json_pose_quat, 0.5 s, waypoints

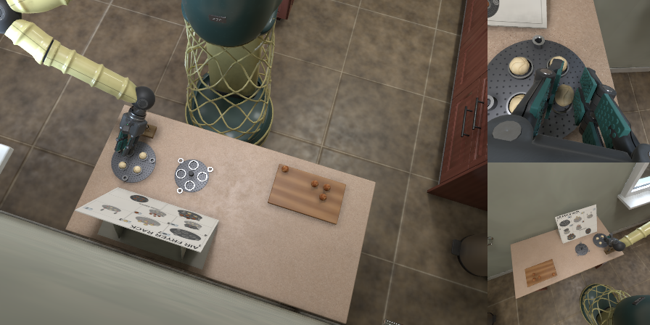R 620 -292 69, 63 -31 -71, -44 -90 0, 25. Camera 1051 211 1442, -32 -3 -95, -18 98 3
{"arm": {"position": [0.620, -0.292, 0.069], "rotation": [0.083, 0.901, -0.210, 0.369], "gripper": 0.025}}

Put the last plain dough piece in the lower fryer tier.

{"arm": {"position": [0.616, -0.292, 0.051]}}
